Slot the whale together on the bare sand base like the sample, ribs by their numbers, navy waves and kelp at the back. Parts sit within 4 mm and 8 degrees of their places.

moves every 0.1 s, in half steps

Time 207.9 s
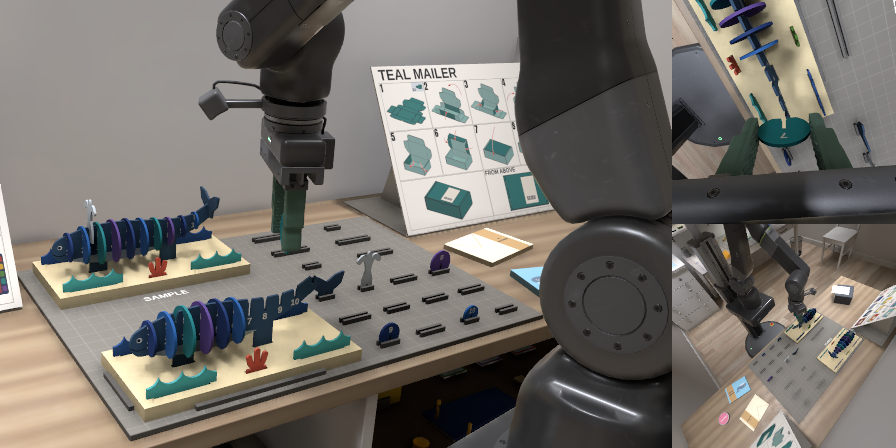C521 R492588457500600501469499595044e532460409

R456524459499460502500
R463538465500462500500
R475544478500470500500
R488542490500478500500
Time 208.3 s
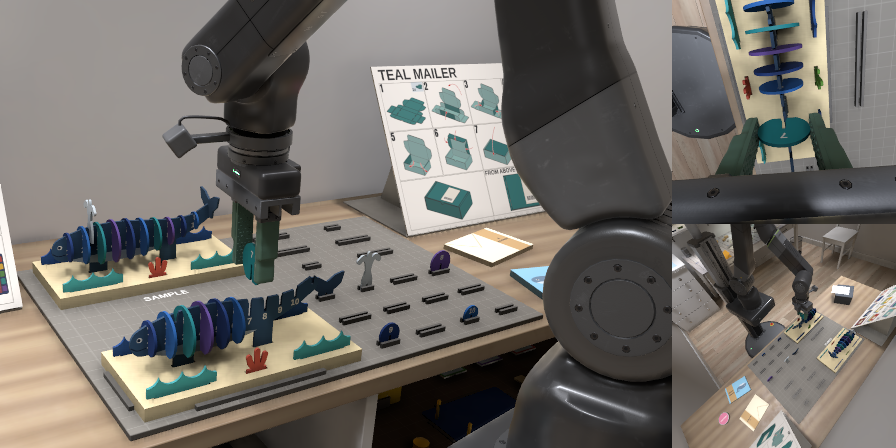C521 R485596451500600501446500584044e524463409

R499526497499488502500
hold
hold
R503498499500500500500
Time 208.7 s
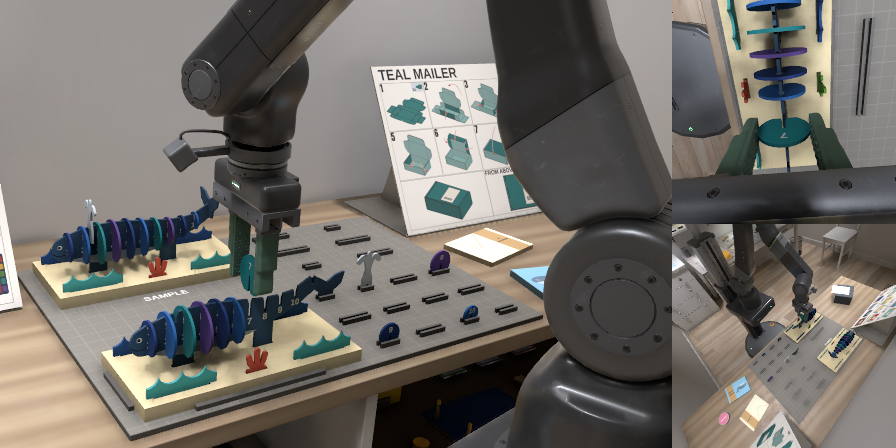C521 R485598451500600500443499582044e521464410

R503502499
R501512498
R501524498
R503528499
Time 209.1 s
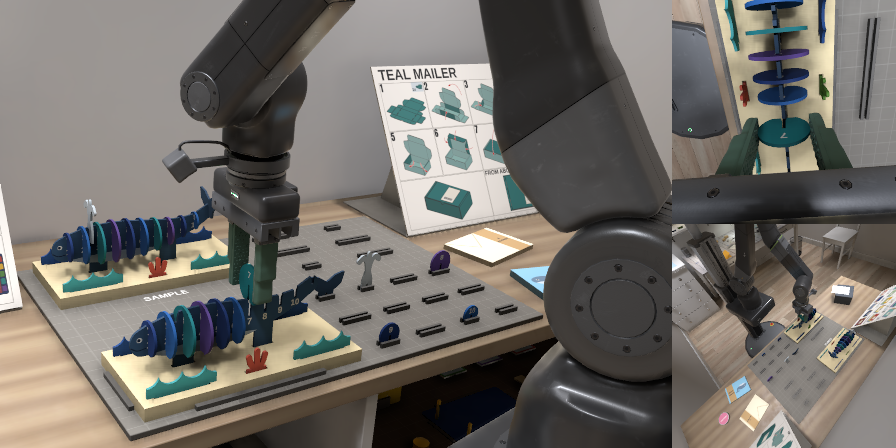C521 R485602451500600500443500582044e519466412

R502528501
R503528499
R501528498
R501526498
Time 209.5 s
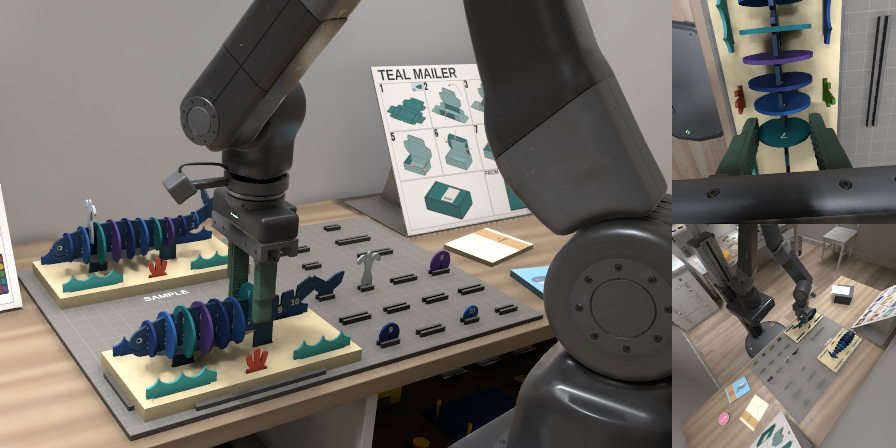C521 R485607451500600500443500582044e515468414

R503524499
R503520499
R500514500
hold
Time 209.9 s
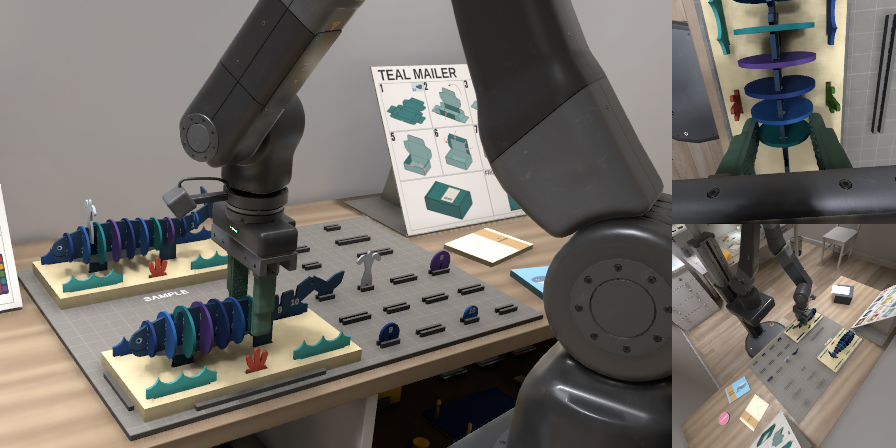C521 R485611451500600500443500582044e512471416

hold
hold
R503500499500500500510
R503500499500500500508
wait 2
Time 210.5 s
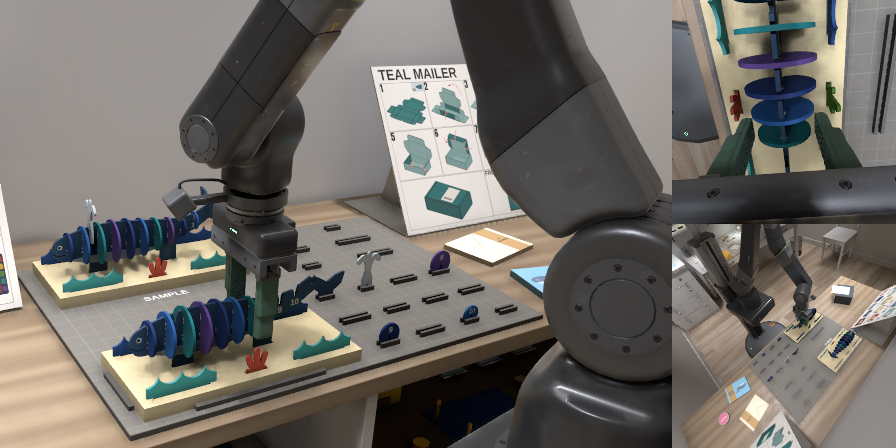C521 R485611451500600500443500582052e512471416

R501486498
R501462498
R504436501500504500500
R507416504500514500500
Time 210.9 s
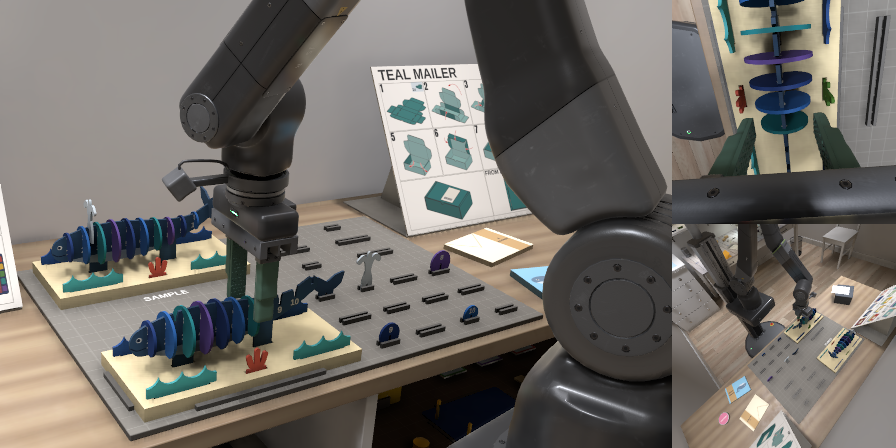C521 R485604451500600500444500583052e517467413

R517414518500524500496
R536424538500532500500
R551446558500536500500
R560466569500538500500
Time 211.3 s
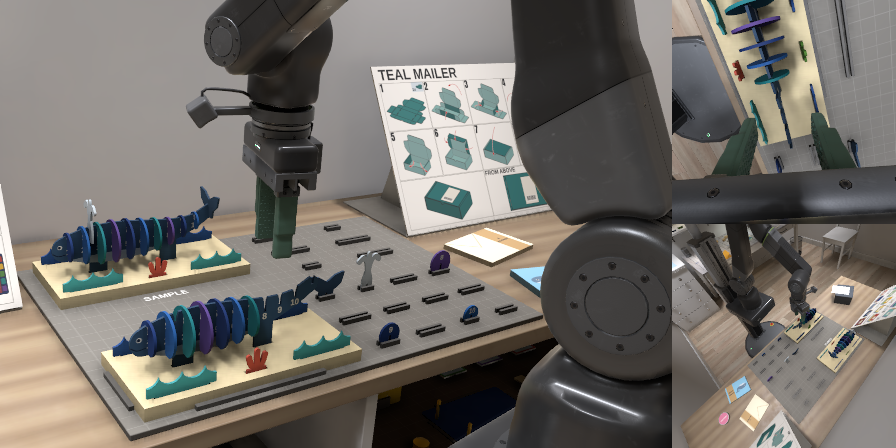C521 R492588458500600500463499593048e531461410

R563482574500540500500
R565492574500540500500
R566502573501538498500
R565506574501538498500
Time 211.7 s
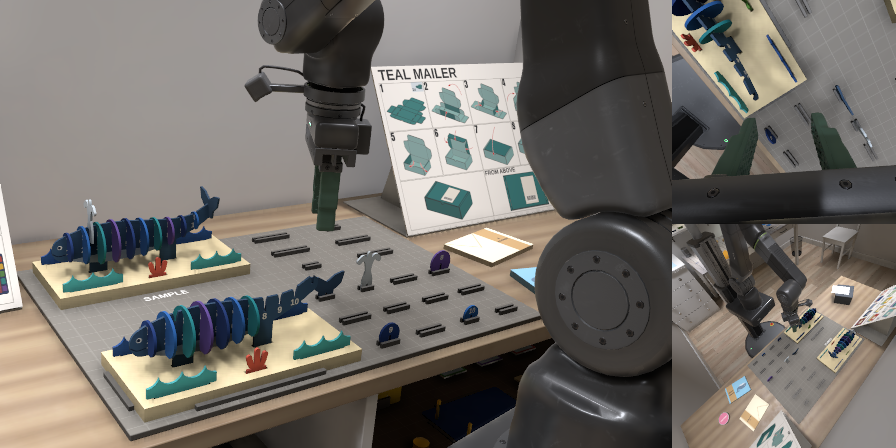C521 R505586474500600500491500600048e536461417

R565508574500538500500
R566510573500540500500
R566510573501540498500
R566510573503538499500
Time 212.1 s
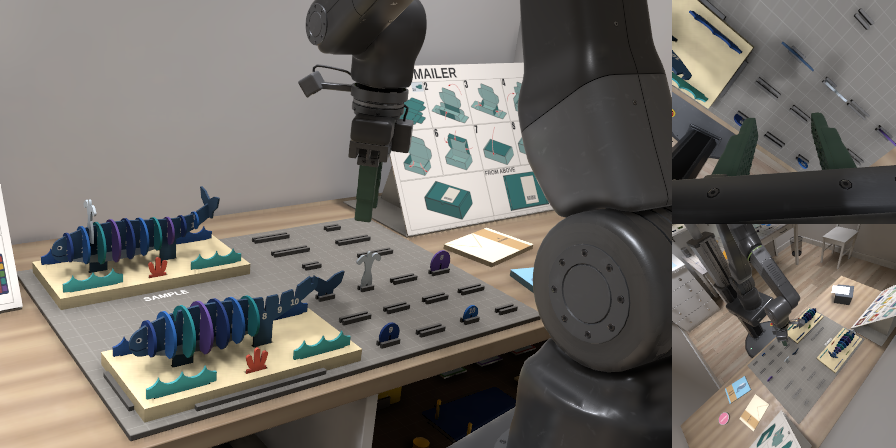C521 R519588490500600499521501598048e538464427

R566510573503538499500
R566512573500538500500
R564516572500538500500
R564522572501538498500
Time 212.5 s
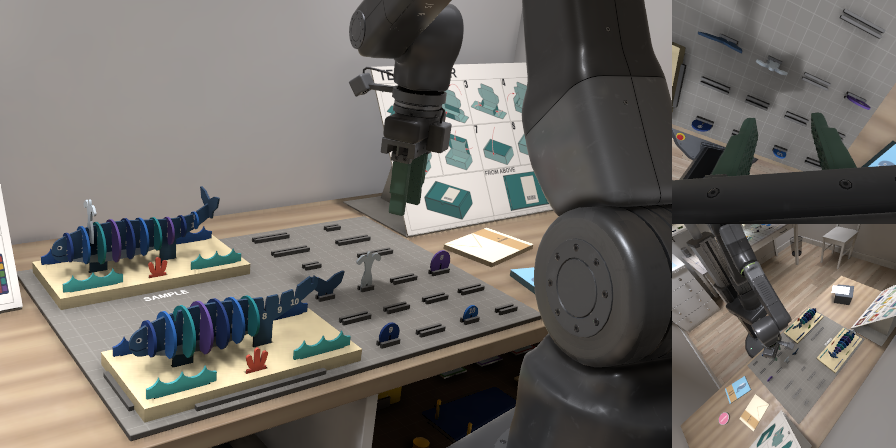C521 R533591506499600499547501588048e543469439

R562528569503538499500
R559536566502540501500
R553548558502540501500
R544562549501538498500
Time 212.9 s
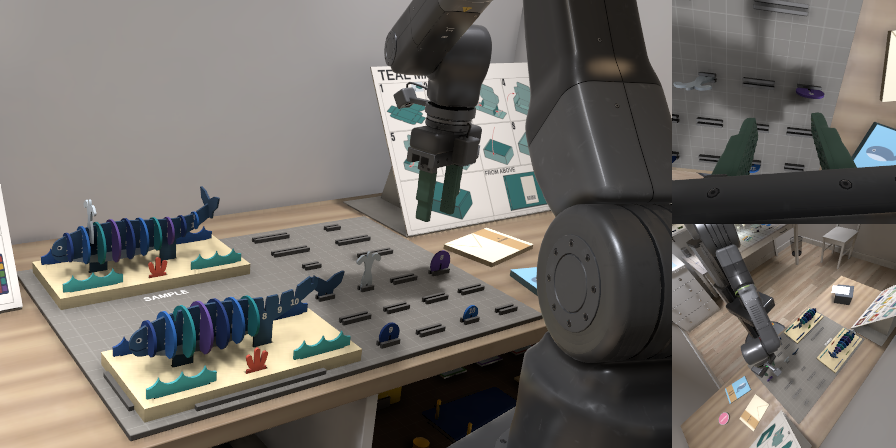C521 R546599521499600500571501571048e547478453

R530564532501530498500
R516554515502520501500
R505536504502512501500
hold
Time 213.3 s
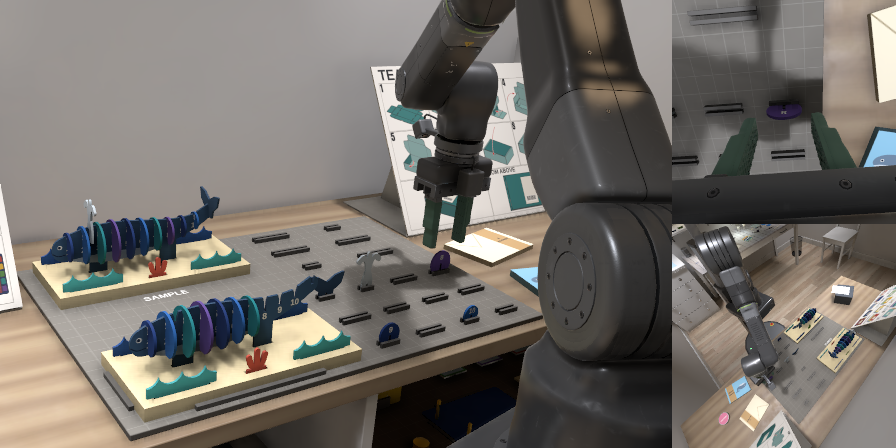C521 R551611525500600500582500558048e548485461

hold
hold
hold
R501516498
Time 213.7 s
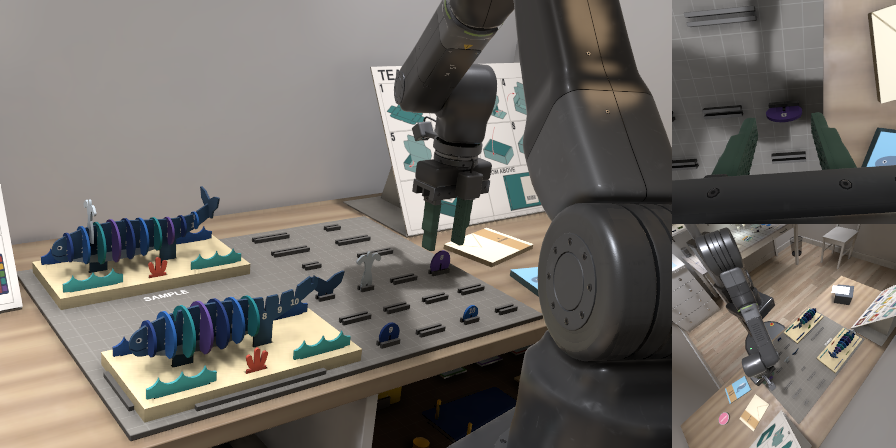C521 R550612526500600500582500557048e547486462

R501534498
R501540498
R501532498
R499520496
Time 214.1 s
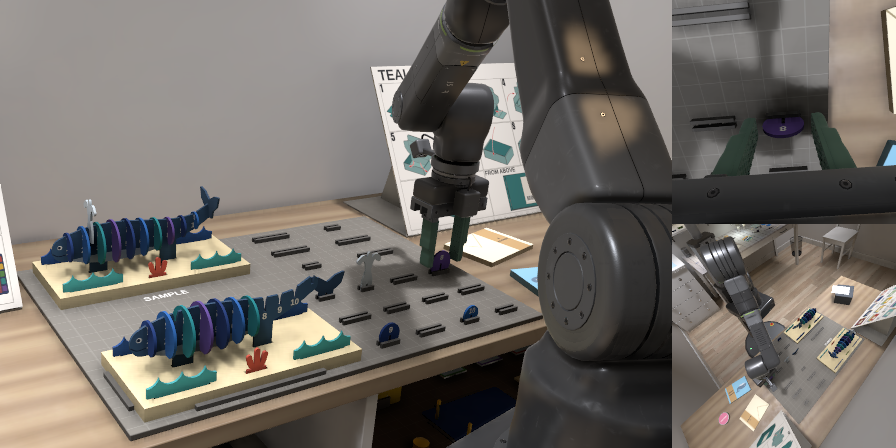C521 R551619526500600500582500557048e547490465

R499510496
hold
hold
R501498498500500500483
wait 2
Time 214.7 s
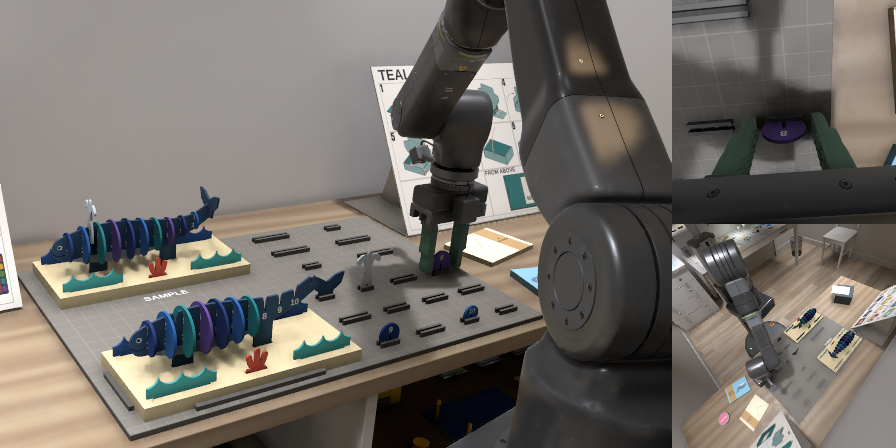C521 R551621526500600500582500557048e547491466

hold
hold
hold
hold
R501500498500500500493
R501500498500500500504
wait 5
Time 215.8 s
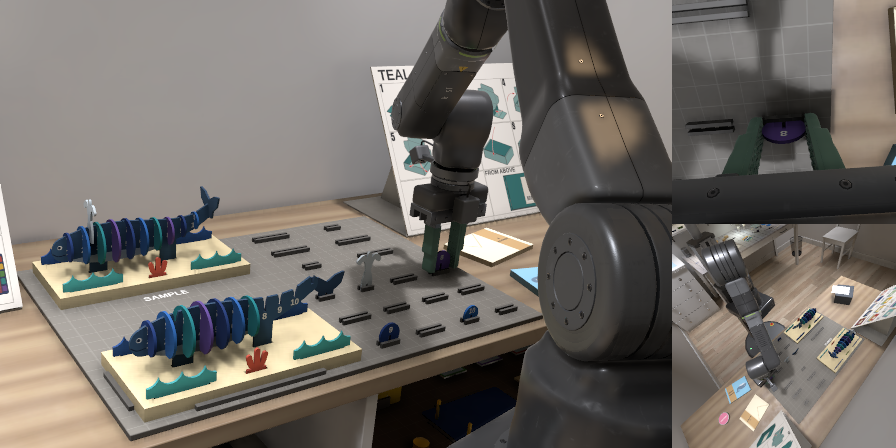C521 R551621526500600500582500557036e547491466

R499474497500494500500
R497448495500486500500
R488424484502476501500
R478418470500468500500
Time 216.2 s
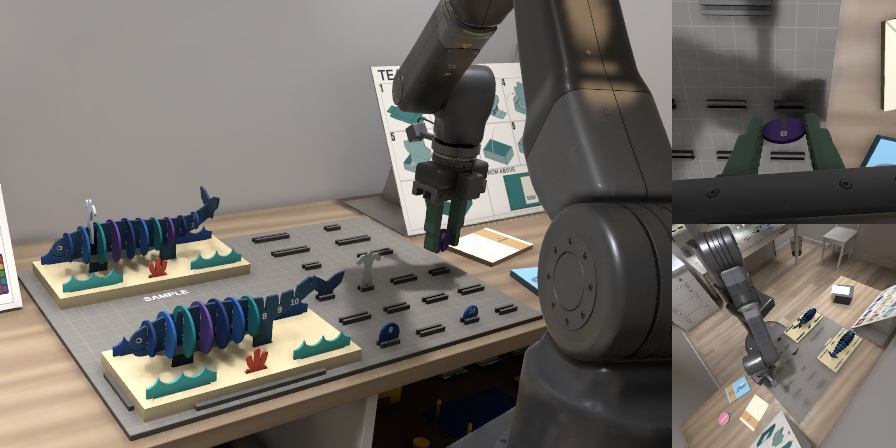C521 R549609524500600500574500568036e547485461

R462424453500462500500
R451436441500460500500
R445450433500460500500
R442460430500460500500
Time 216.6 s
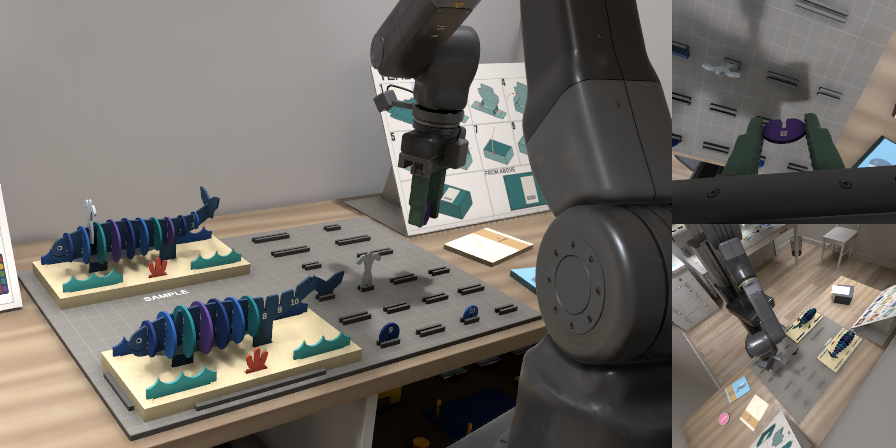C521 R538597511500600500551500586036e544474447

R439468425500460500500
R438472422500462500500
R438476424500462500500
R438478424498460499500
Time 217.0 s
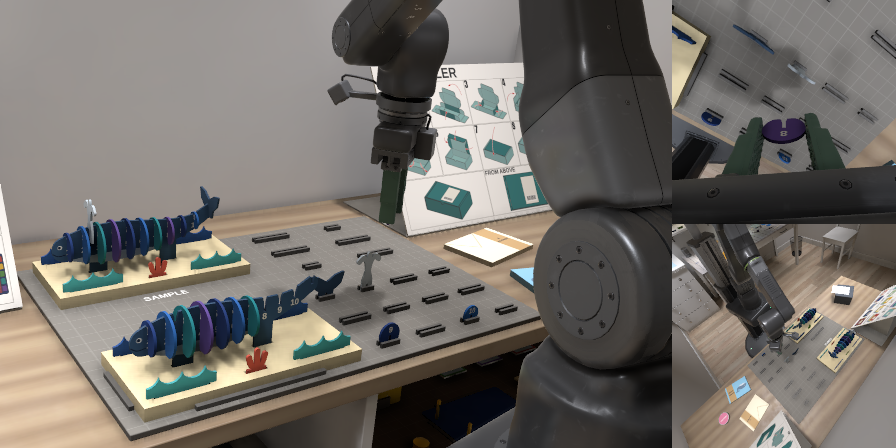C521 R525591496500600501524499597036e540467434

R438480422497460501500
R438482422499462502500
R438482424500462500500
R436484424500460500500
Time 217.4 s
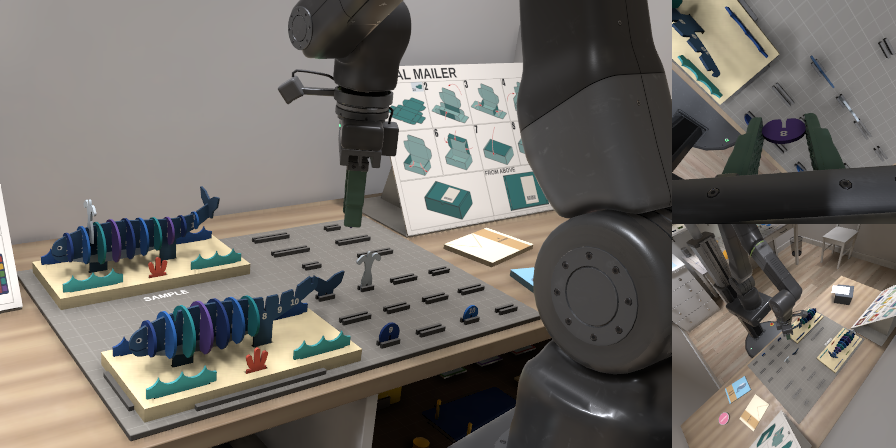C521 R511588480501600500495500600036e537462422

R436488422499460502500
R438492422499460502500
R438502424500460500500
R439514427498462499500
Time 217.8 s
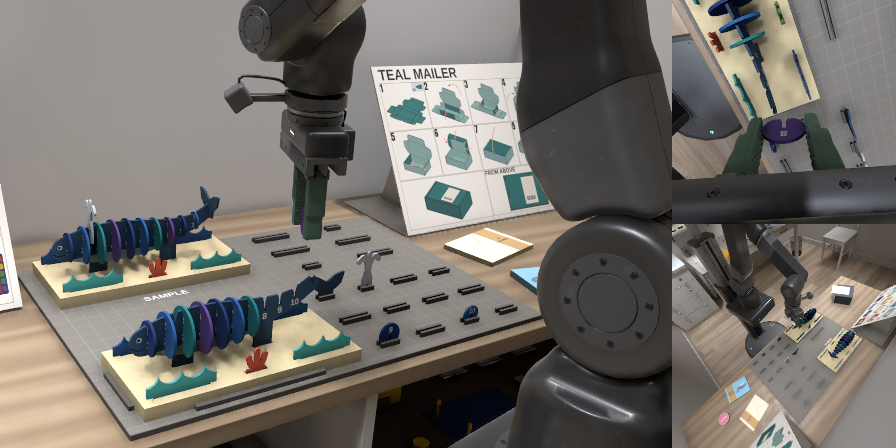C521 R497587463500600501465499594036e534460412

R445534435497462501500
R456550447499464502500
R475554465500472500500
R490546484500482500500
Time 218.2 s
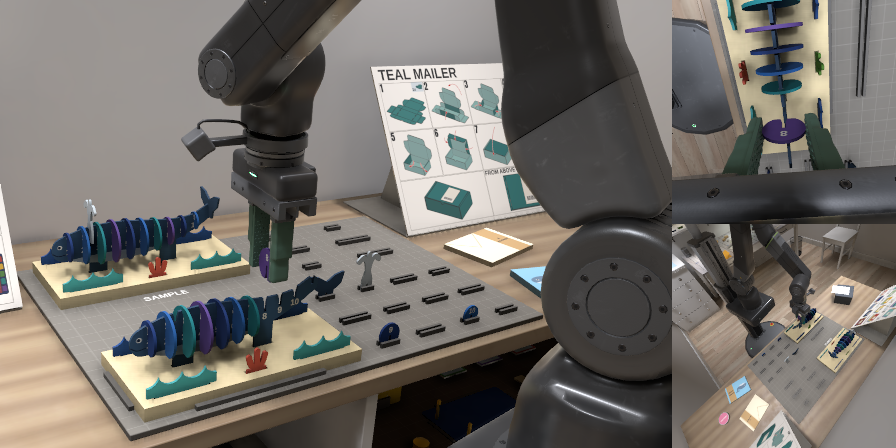C521 R489597454501600500445500583036e525463411

R499528496499492502500
hold
hold
hold
hold
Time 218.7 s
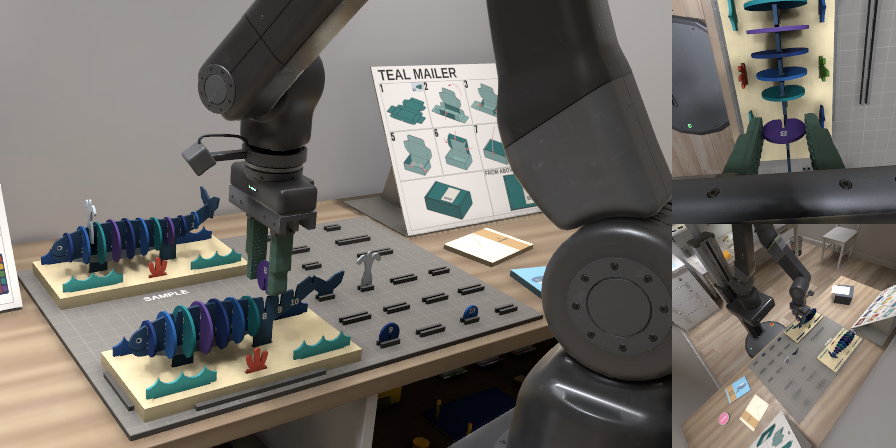C521 R489600454500600500443500582036e522465413

hold
hold
R502498501
hold
R502500501
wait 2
R501510498
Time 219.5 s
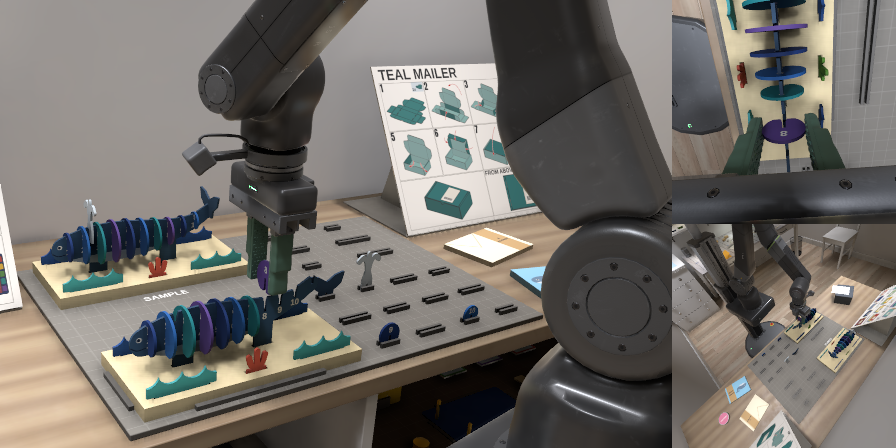C521 R489600454500600500443500582036e522465413

R501520498
R500526500
R502526501
R503524499
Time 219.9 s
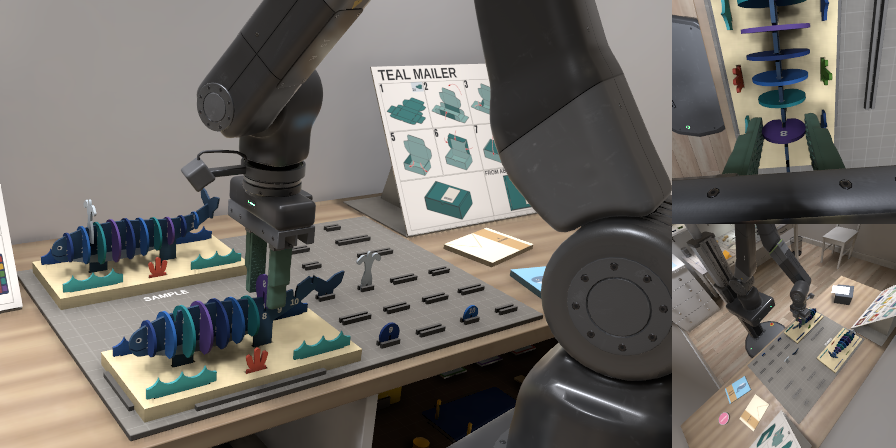C521 R489605454500600500443500582036e518467415

R503522499
R501520498
R500518500
R503516499
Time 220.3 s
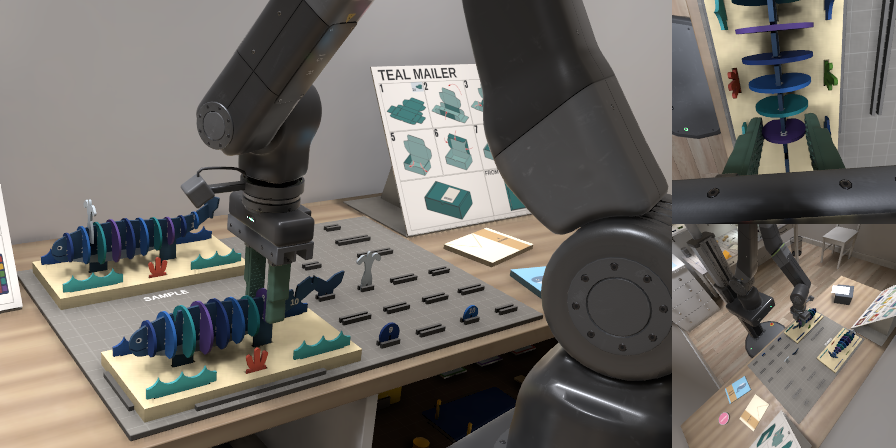C521 R489609454500600500443500582036e515469417

R503512499
hold
hold
R500502500500500500510
R500502500500500500508
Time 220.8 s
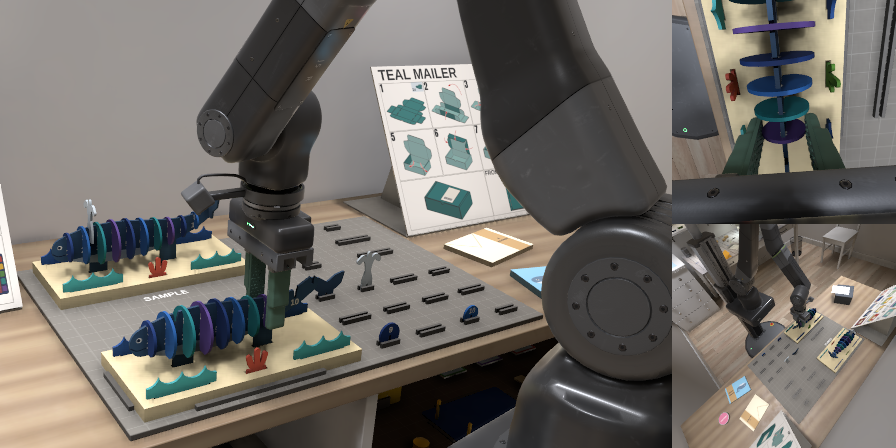C521 R489610454500600500443500582036e514470418

hold
hold
R503494499
R503476499
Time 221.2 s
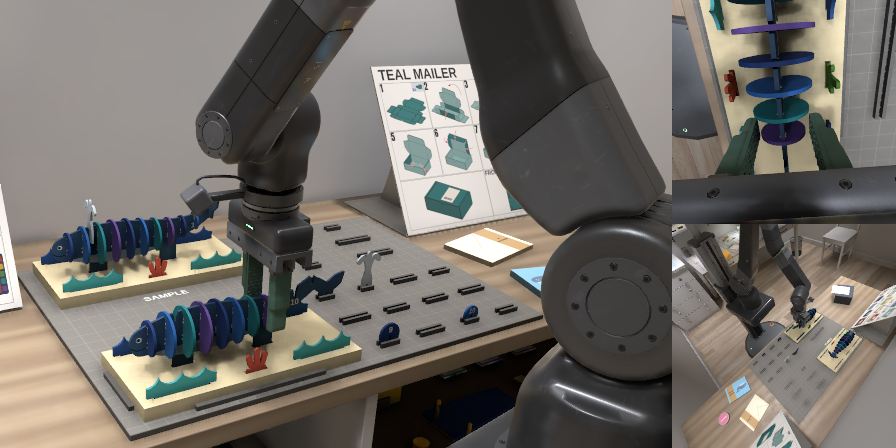C521 R489610454500600500443500582044e514470418

R503456499500502500500
R504442499500514500500
R506440502500526500500
R513444504500534500500
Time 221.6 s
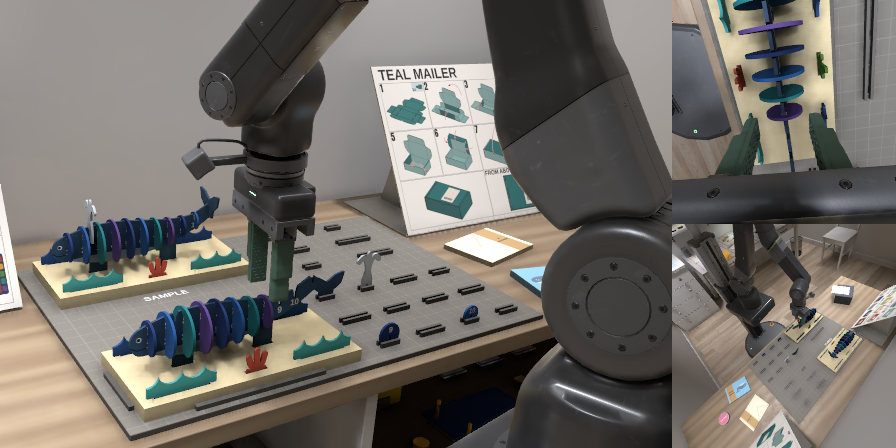C521 R490600454500600500451500587044e522465413

R521448506500536500496
R531454509500538500500
R538460512500538500500
R546470514500536500500
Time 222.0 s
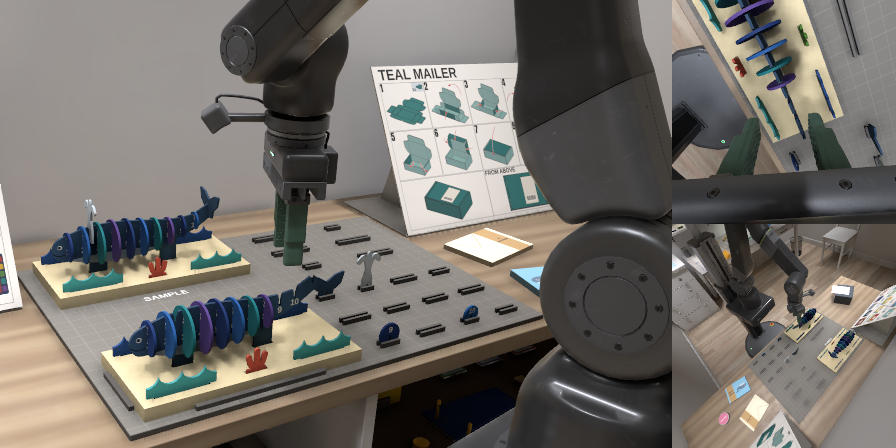C521 R496590456500600500477500597040e532460409

R550478515500536500500
R552486516500536500500
R554492516501536498500
R555496519501538498500
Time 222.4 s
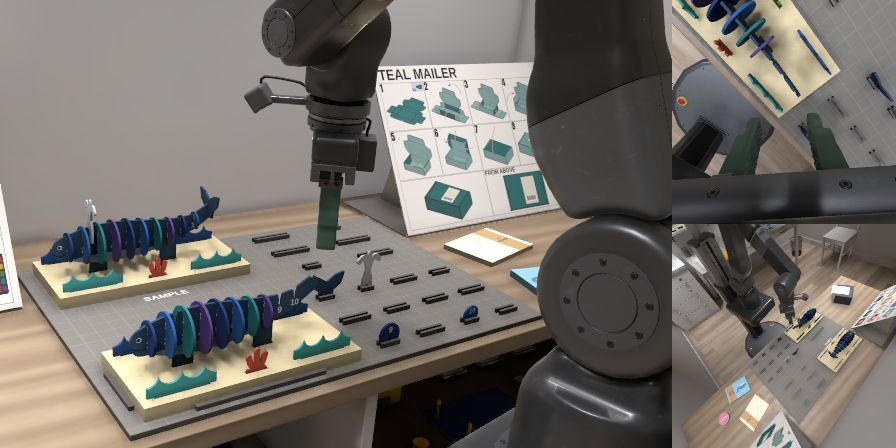C521 R506586460500600500504500600040e539458408

R553500518500538500500
R554508516500536500500
R554514516500536500500
R550520515500536500500
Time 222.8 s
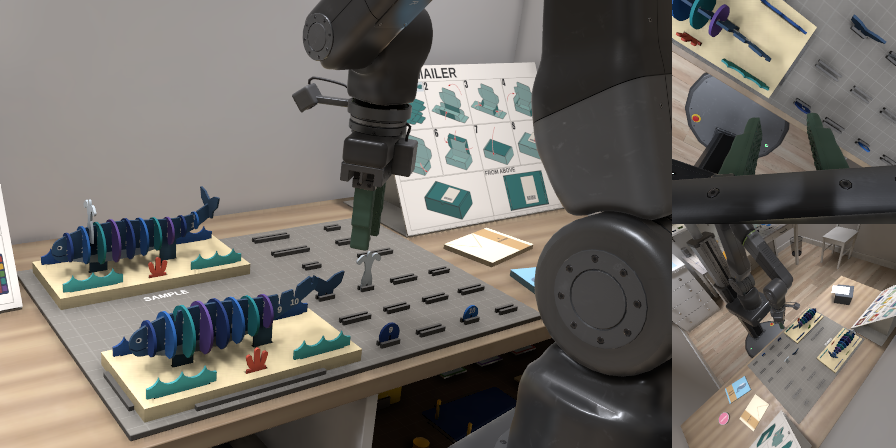C521 R518588463499600500531500595040e542458410

R546528514501536498500
R538538512501536498500
R528544511500538500500
R519550506500538500500
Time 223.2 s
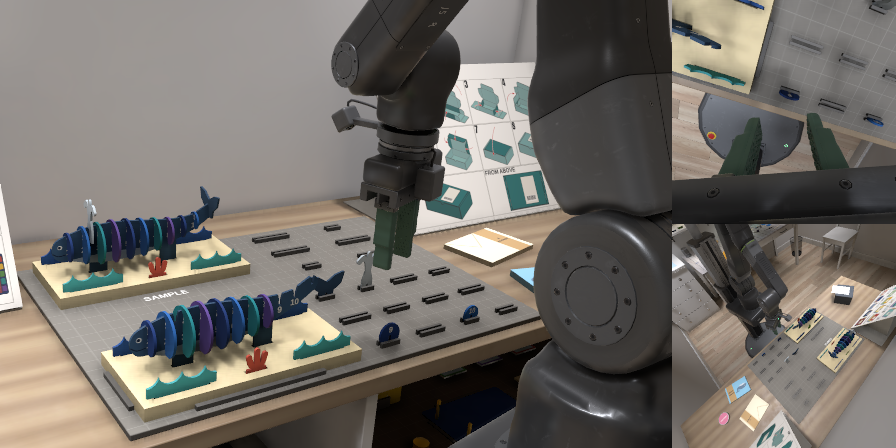C521 R526596466500600500556500583040e541460417

R512554502500536500500
R504556499502536501500
R502554501503536499500
R500548500501528498500
